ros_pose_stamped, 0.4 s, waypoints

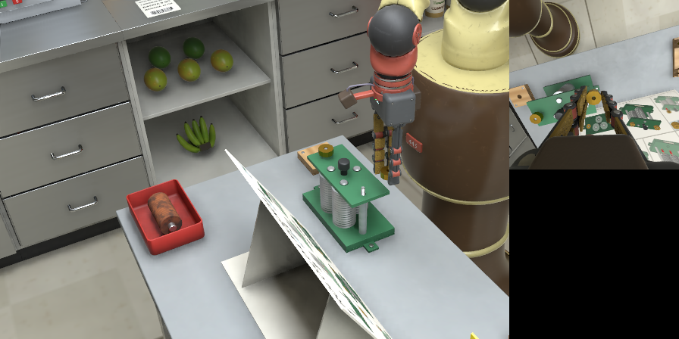R 493 291 182, 1 1 -100, 27 96 1, 29. Base. Camera 1118 1111 968, -32 -73 -60, -89 45 -9
pose: {position: {x: 0.4927, y: 0.2912, z: 0.1821}, orientation: {x: 0.136, y: 0.991, z: 0.007, w: 0.002}}
gripper: {position: 0.0289}
base: {forward: 0.0000, left: 0.0000, turn_left: 0.000}

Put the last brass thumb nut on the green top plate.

pose: {position: {x: 0.5105, y: 0.2566, z: 0.1687}, orientation: {x: -0.108, y: 0.994, z: 0.003, w: 0.003}}
gripper: {position: 0.0204}
